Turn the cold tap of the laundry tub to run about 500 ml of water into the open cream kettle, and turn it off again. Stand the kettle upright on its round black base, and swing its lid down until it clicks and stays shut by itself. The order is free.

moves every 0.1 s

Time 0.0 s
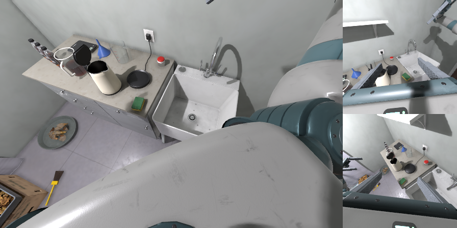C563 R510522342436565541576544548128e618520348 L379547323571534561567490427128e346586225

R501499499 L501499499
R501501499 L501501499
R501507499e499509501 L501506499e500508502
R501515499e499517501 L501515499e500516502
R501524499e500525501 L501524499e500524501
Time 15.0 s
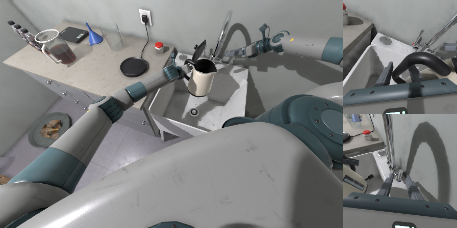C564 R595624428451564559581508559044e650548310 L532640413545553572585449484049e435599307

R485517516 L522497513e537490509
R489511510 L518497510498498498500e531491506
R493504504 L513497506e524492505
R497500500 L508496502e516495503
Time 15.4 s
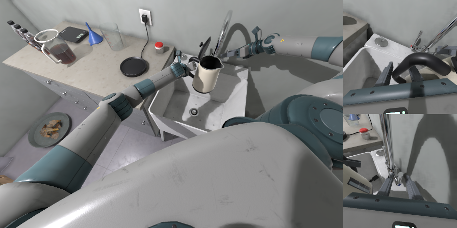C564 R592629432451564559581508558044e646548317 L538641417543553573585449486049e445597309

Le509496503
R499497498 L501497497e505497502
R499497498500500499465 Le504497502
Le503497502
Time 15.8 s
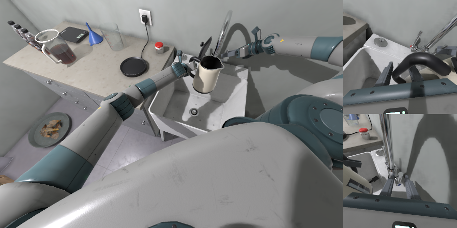C564 R592629432451564559581508558020e646548317 L538641417543553573585449486049e447597309

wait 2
R499497498500500501500
R499497498500500501496
R499497498500501501504
hold
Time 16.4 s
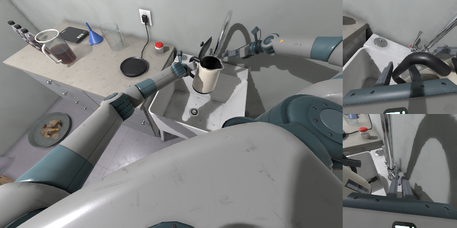C563 R592629432452565559581507558013e646548317 L538641418543553573585449486049e447597309

hold
R499497498500500501500
hold
hold
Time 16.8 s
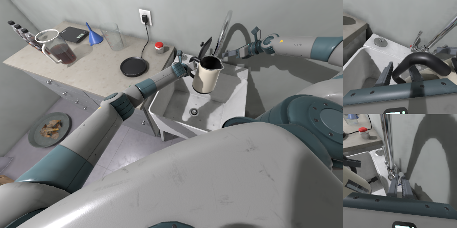C563 R592629432452564560581507558013e646548317 L538641418543553573585449486049e447597309

hold
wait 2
R499497497501499500500
R498497496502497498500
R497497494505494495500
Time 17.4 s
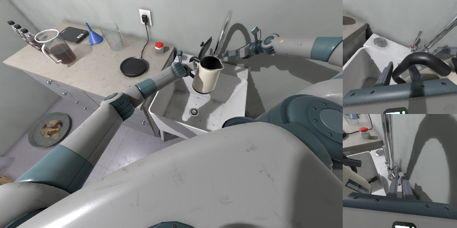C564 R592629432451564559580506560013e646548317 L538641417543553573585449486049e447597309

R497497492507491492500
R496498491508489489500
R496498490508487488500
R496498490509487487500
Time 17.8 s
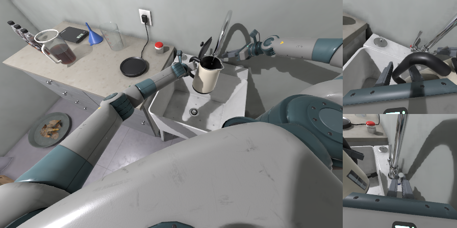C564 R591629430451563560572491569013e647548315 L538641417543553573585449486049e447597309

R496499490509487487500
R496499490509487487500
R496499490509486487500
R496499490509485487500
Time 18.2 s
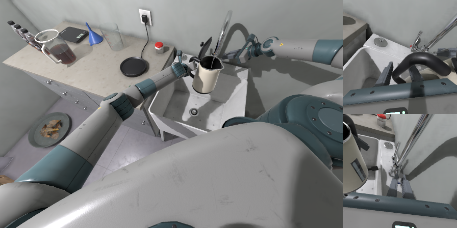C564 R590629428452564560558472576013e647548314 L538641417543553573585449486049e447597309

R496500490510485486500
R495500490510484486500
R495500490511484486500
R495501490511484486500
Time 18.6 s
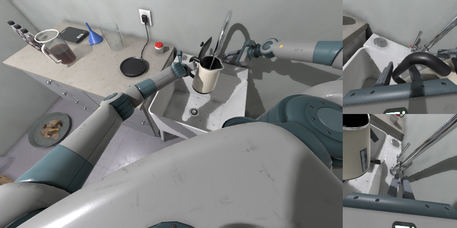C564 R590630426452564560539454580013e648548313 L538641417543553573585449486049e447597309

R495501490511484486500
R495501490510484486500
R495501490510484486500
R494502490509484486500 L499496497498500497500
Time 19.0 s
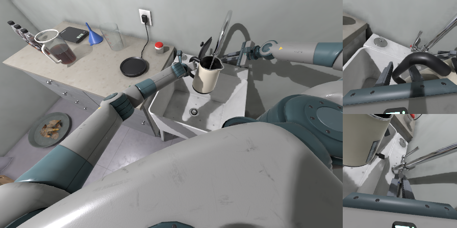C564 R590631425452563561517439577013e648548312 L538641417543553573585449486049e447597309

R494502490510484486500
R494503490509484486500
R494503490509484487500
R494503490508485487500
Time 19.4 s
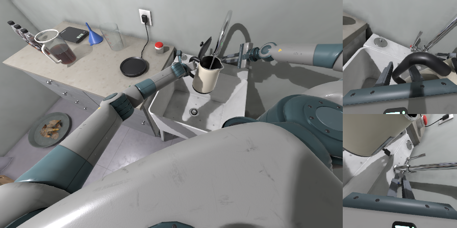C564 R589632423452563561494428569013e649548312 L538641417544552573585449486049e447597309

R494504490508485488500
R494504490508486488500
R494504490507487489500
R494504490504490491500 Le503496503
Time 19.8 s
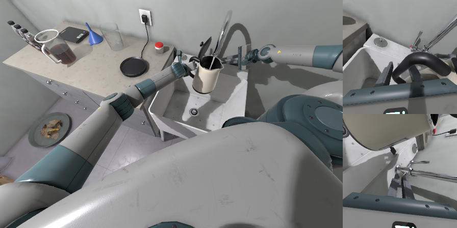C564 R588634422452563561474423559013e649548312 L538641417544552573585449486049e447597309

R495503491502492494500
hold
hold
hold
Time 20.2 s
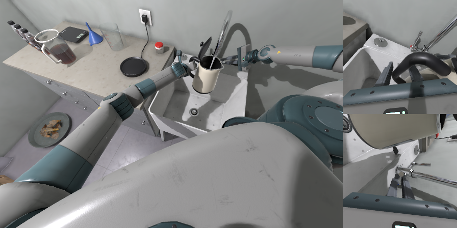C564 R589634422452563561469423556013e649548312 L538641417544552573585449486049e447597309

hold
hold
hold
hold
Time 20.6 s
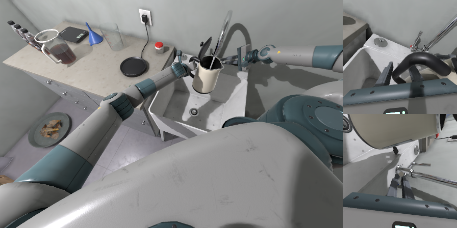C564 R588634422452563561469423556013e649548312 L538641417544552573585449486049e447597309

hold
hold
hold
hold
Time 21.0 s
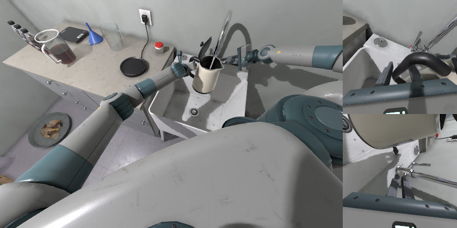C564 R588634422452563561469423556013e649548312 L538641417544552573585449486049e447597309

hold
hold
R495500493498499500500
hold
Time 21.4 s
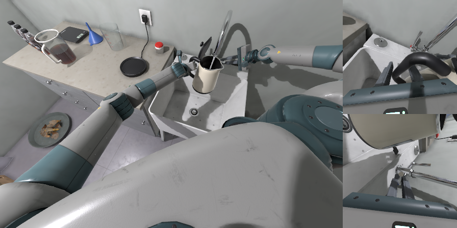C564 R588634422452563561469423555013e649548312 L538641417543552573585449486049e447597309

hold
hold
hold
R496500493
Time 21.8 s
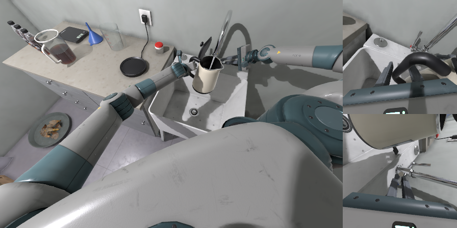C564 R588634422452563561469423555013e649548312 L538641417543552573585449486049e447597309

hold
hold
hold
hold
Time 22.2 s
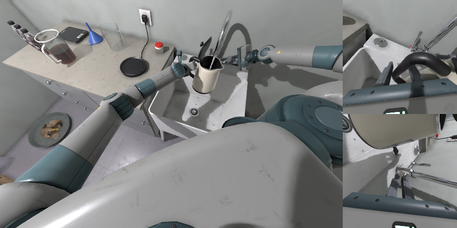C564 R588634422452563561469423555013e649548312 L538641417543552573585449486049e447597309

hold
hold
hold
hold
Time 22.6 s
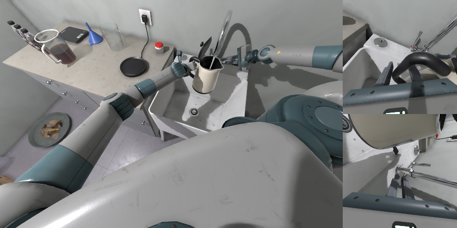C564 R588634422452563561469423555013e649548312 L538641417543552573585449486049e447597309

hold
hold
hold
hold
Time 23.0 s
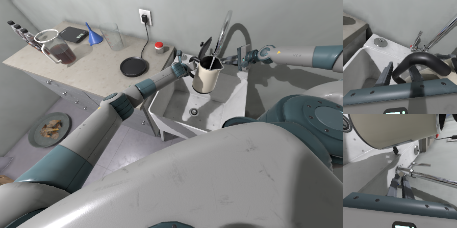C564 R588634422452563561469423555013e649548312 L538641417543552573585449486049e447597309

hold
hold
hold
hold
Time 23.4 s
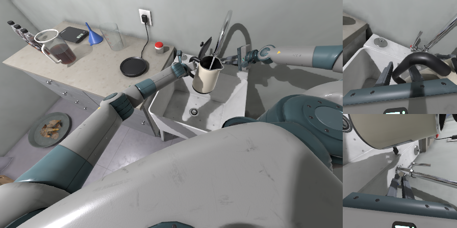C564 R588634422452563561469423555013e649548312 L538641417543552573585449486049e447597309

hold
hold
hold
hold
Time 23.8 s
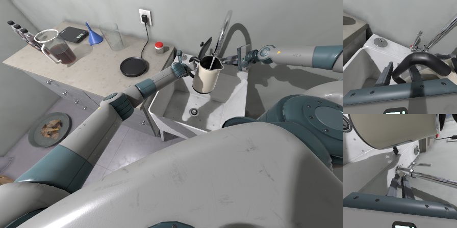C564 R588634422452563561469423555013e649548311 L538641417543552573585449486049e447597309

R496500493
hold
hold
hold
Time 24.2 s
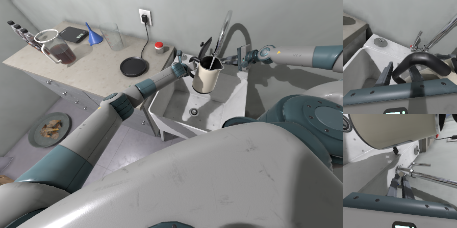C564 R588634422452563561469423555013e649548311 L538641417543552573585449486049e447597309

hold
hold
hold
hold
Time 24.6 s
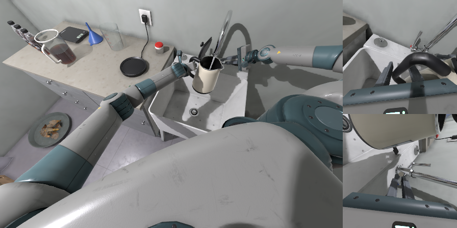C564 R588634422452563561469423555013e649548311 L538641417543552573585449486049e447597309

hold
hold
hold
hold
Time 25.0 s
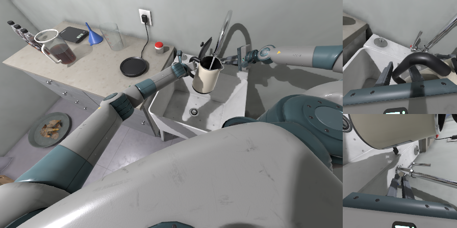C564 R588634422452563561469423555013e649548311 L538641417543552573585449486049e447597309

hold
hold
hold
hold
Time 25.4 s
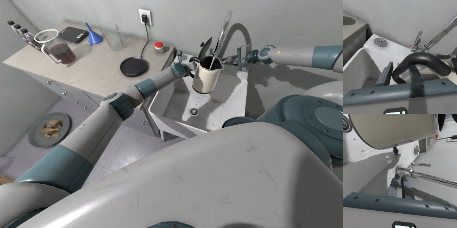C564 R588634422452563561469423555013e649548311 L538641417543552573585450486049e447597309

hold
hold
hold
hold
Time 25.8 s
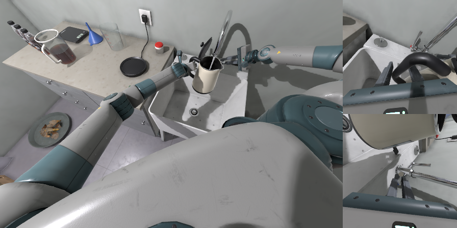C564 R588634422452563561469423555013e649548311 L538641417543552573585450486049e447597309

hold
hold
hold
hold
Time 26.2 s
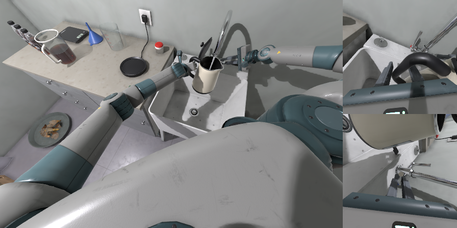C564 R588634422452563561469423555013e649548311 L538641417543552573585450486049e447597309

hold
hold
hold
hold
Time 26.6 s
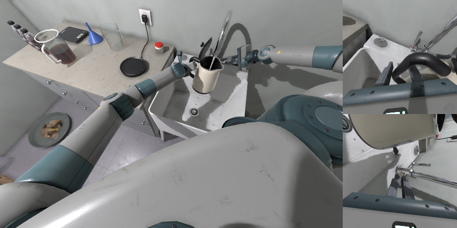C564 R588634422452563561469423555013e649548311 L538641417543552574585450486049e447597309

L500496496
hold
hold
hold
